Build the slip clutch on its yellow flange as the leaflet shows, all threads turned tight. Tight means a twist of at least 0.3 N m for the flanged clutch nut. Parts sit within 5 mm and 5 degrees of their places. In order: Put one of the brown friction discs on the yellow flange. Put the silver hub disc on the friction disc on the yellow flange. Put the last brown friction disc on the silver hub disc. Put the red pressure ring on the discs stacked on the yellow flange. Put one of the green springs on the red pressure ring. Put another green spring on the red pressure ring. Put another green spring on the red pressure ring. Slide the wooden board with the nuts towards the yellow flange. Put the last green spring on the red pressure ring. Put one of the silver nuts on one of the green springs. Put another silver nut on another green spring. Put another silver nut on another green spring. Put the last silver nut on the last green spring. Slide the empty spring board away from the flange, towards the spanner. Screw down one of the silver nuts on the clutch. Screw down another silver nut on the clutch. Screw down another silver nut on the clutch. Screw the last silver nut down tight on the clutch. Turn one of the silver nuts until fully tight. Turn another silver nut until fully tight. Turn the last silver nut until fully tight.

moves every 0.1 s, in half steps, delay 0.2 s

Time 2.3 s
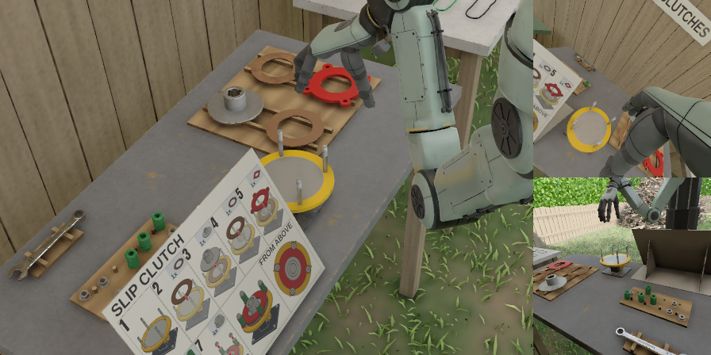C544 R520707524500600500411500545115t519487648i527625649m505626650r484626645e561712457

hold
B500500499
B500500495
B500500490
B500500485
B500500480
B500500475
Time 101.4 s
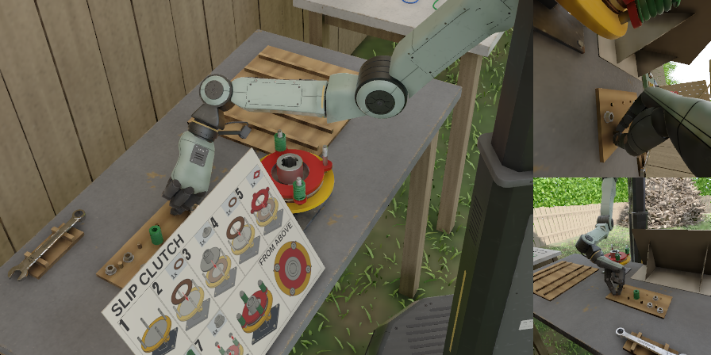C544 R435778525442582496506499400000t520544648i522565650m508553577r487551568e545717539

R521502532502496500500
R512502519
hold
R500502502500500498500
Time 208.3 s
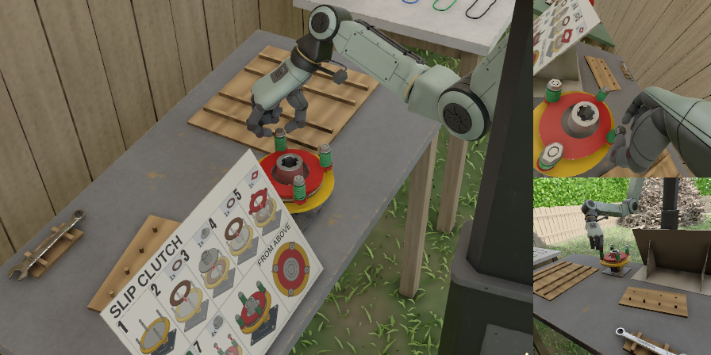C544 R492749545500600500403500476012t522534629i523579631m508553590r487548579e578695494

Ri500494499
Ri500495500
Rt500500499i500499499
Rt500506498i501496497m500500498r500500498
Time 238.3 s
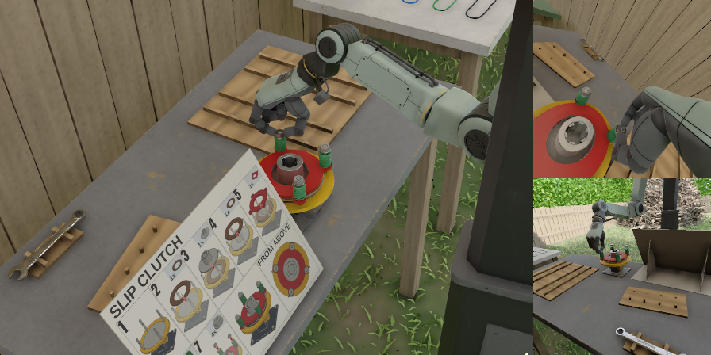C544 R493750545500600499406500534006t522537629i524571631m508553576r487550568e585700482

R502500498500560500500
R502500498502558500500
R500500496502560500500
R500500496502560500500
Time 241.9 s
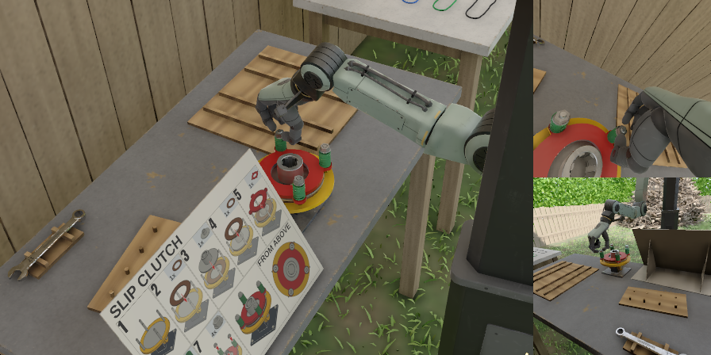C544 R493750545500600500435500576012t522534629i523578630m508552589r487548579e586702476

R498500500500442502500
R498500502500442502500t500501500i500495500
R498500502498440500500t500498499i501495500
R498500500498436500500i501495500
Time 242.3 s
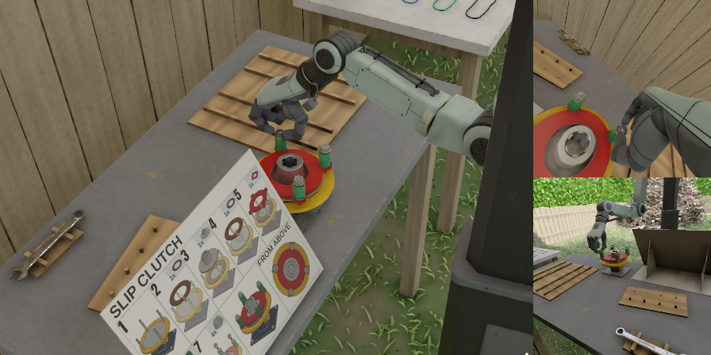C544 R493750545500600500409500541008t522536629i524575631m508552589r487548579e586701480

R498500500500434500500t500499499i500499500
R498500500500438498500t501506498i501496497m500500499r500500499
R500500498498446498500t501512496i501491495m500500496r500500496
R500498498498462500500t502516494i503487493
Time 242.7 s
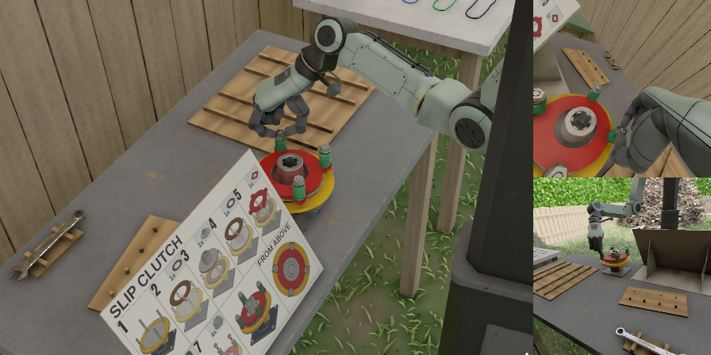C544 R492750545499600501400499494008t522535628i524571631m508552589r487548579e581697489

R502500500498492500500m500500496r500500496
R502500500500522500500i503485492m500500496r500500497
R502500500500548500500r500500497
R502500500500564500500m500500496r500501497
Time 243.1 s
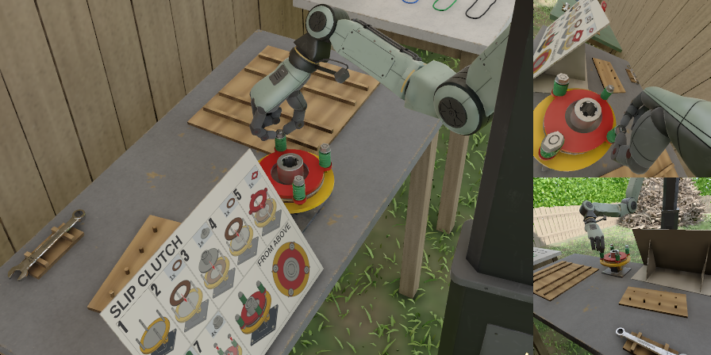C544 R492750545500600500405499468006t522537629i526572631m508553585r487548575e576694496

R502502500500568500500t503515493m500500496r500501497
R502502500500564500500
R502502500500562500500m500500497r500501497
R502502500502560500500m500501497r500501497
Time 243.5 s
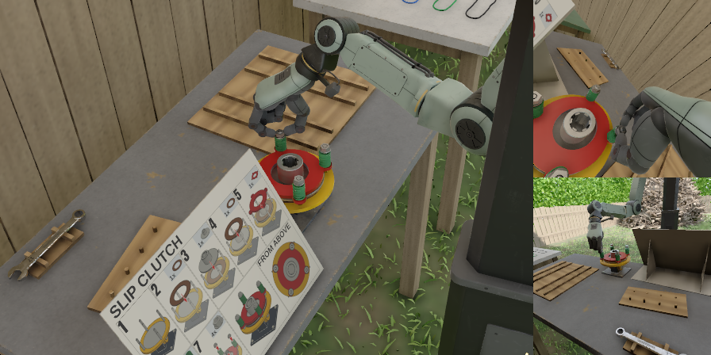C544 R492750545500600499401500510006t521537629i525571631m508553580r487549572e583699486

R502502498502560500500
R502502498500560500500r500501498
R502502498500558500500
R502502498502558500500
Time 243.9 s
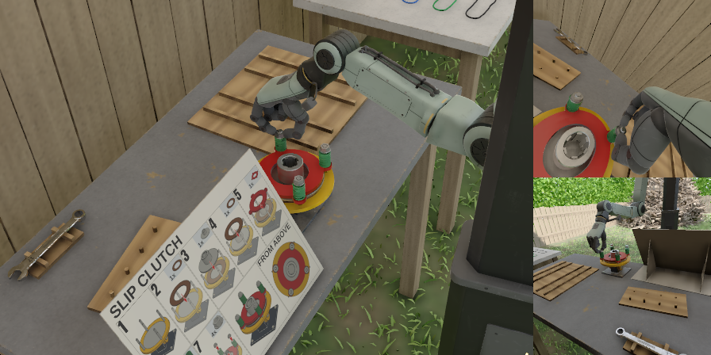C544 R493750545500600500416500554007t521537629i525571631m508554576r487550568e586701478

R502502498502558500500
R502502498500558500500
R502502498500560500500
R500502498500564498500
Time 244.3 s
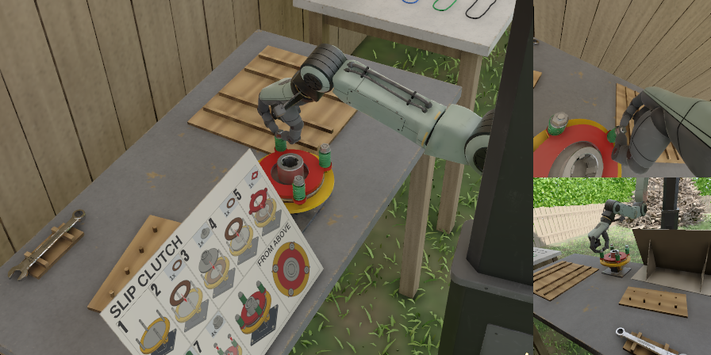C544 R493750545499600500446500584007t521537629i525572631m508554576r487551567e585702475

R500502496500568498500
R500502496500568498500
R500502496500572498500
R500502496500578500500
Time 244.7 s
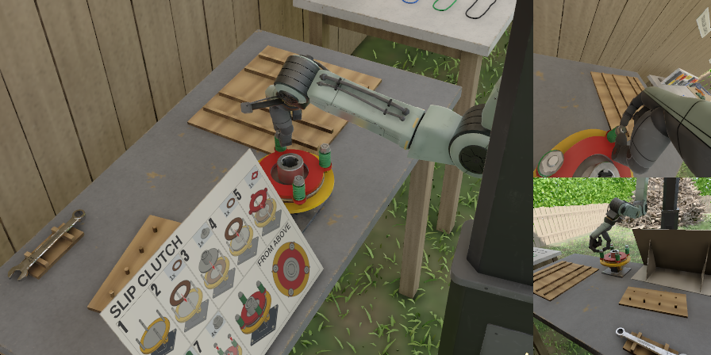C544 R494750545499600500492500600007t521537629i525572631m508554576r487551567e577699476

R500502496500576500500t503511495i501489494
R498502498500564498500t501503499i500497499
R498500498500548498500t500499500i500501500
R500500498500526498500
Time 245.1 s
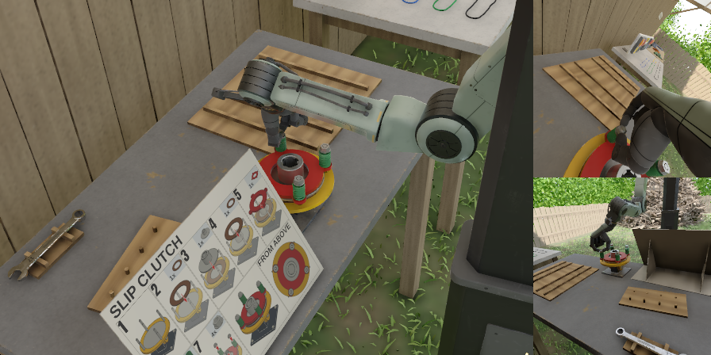C544 R494750544499600500547501589007t521537629i525572631m508554576r487551567e563693480

Rt500498500i500501500
Ri500502500
Rt501496500i500504500m500500501r500500501
Rt501497500i499506500m500499506r500498506
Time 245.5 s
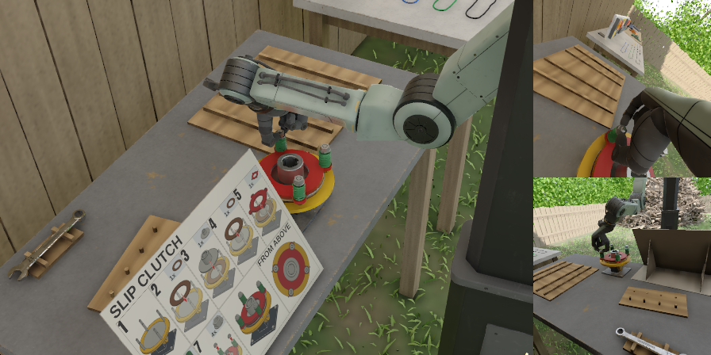C544 R494750544500600500565500576008t521536629i525572631m508554576r487551567e556688483

Rt501499500i499504499m500500507r500499507
R498484500t500501500i498502499m500500507r500500508
R500460500t500501500i499501500m500500507r500499507
R504454498500492500500i499501500m500499506
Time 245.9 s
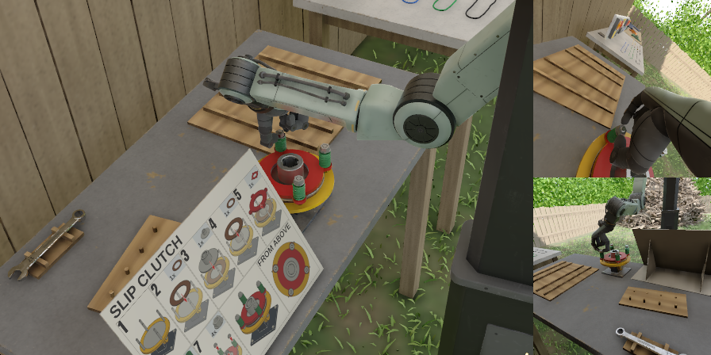C544 R494750544500600500565500576014t522533629i524578631m508553581r487550572e556688483

R506462497500480500500
R510478495500464500500m500500502r500500501
R513494493500452500500r500500501
R517502490500442500500
